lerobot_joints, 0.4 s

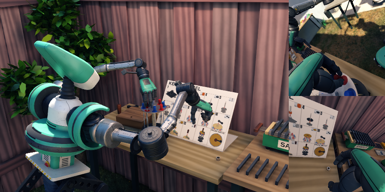R joints 114 84 -83 108 -103 75 -132, 541 -393 241, 5 16 -99, 94 -34 0, 45, tips 15 17 124, 24 76 125, 7 77 125, -10 40 66, -21 39 60. L joints 118 18 -90 75 133 -76 -56, 495 -69 249, 1 1 -100, 38 92 1, 7, tips 16 -34 125, 22 -54 125, 4 -57 125, -10 -40 66, -22 -39 59. Torso joints 168. Base. Camera -529 -1230 888, 61 70 -36, 74 -67 -5
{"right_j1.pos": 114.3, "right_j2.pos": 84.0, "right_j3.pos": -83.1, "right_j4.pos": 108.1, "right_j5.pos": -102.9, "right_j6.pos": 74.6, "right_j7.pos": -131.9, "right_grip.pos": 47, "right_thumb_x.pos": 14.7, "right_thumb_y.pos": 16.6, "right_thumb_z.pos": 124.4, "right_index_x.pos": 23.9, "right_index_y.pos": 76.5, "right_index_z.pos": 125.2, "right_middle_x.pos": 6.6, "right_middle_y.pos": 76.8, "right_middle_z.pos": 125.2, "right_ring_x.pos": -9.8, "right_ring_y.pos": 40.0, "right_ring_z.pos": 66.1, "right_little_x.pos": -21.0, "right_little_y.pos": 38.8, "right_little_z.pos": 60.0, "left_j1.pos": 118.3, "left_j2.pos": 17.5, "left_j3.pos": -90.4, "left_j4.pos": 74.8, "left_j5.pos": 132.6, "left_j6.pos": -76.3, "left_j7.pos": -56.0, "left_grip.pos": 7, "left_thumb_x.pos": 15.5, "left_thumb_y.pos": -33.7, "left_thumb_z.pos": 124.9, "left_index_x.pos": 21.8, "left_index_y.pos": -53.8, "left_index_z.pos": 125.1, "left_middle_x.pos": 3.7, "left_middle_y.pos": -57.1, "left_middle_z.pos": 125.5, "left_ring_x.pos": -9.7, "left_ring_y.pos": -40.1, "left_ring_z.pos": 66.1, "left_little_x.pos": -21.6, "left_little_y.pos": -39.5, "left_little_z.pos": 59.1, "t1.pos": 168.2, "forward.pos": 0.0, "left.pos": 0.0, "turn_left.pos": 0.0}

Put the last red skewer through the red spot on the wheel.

{"right_j1.pos": 114.3, "right_j2.pos": 84.0, "right_j3.pos": -83.1, "right_j4.pos": 108.1, "right_j5.pos": -102.9, "right_j6.pos": 74.6, "right_j7.pos": -131.9, "right_grip.pos": 46, "right_thumb_x.pos": 14.8, "right_thumb_y.pos": 16.4, "right_thumb_z.pos": 124.4, "right_index_x.pos": 23.6, "right_index_y.pos": 76.2, "right_index_z.pos": 125.7, "right_middle_x.pos": 6.6, "right_middle_y.pos": 76.8, "right_middle_z.pos": 125.1, "right_ring_x.pos": -9.9, "right_ring_y.pos": 40.1, "right_ring_z.pos": 66.3, "right_little_x.pos": -20.8, "right_little_y.pos": 39.2, "right_little_z.pos": 59.8, "left_j1.pos": 117.7, "left_j2.pos": 17.7, "left_j3.pos": -90.5, "left_j4.pos": 75.1, "left_j5.pos": 132.2, "left_j6.pos": -75.7, "left_j7.pos": -56.2, "left_grip.pos": 0, "left_thumb_x.pos": 15.6, "left_thumb_y.pos": -40.8, "left_thumb_z.pos": 122.9, "left_index_x.pos": 21.1, "left_index_y.pos": -50.0, "left_index_z.pos": 123.4, "left_middle_x.pos": 4.1, "left_middle_y.pos": -53.5, "left_middle_z.pos": 123.9, "left_ring_x.pos": -10.0, "left_ring_y.pos": -40.3, "left_ring_z.pos": 65.6, "left_little_x.pos": -21.3, "left_little_y.pos": -39.5, "left_little_z.pos": 58.9, "t1.pos": 168.2, "forward.pos": 0.0, "left.pos": -0.1, "turn_left.pos": 0.0}
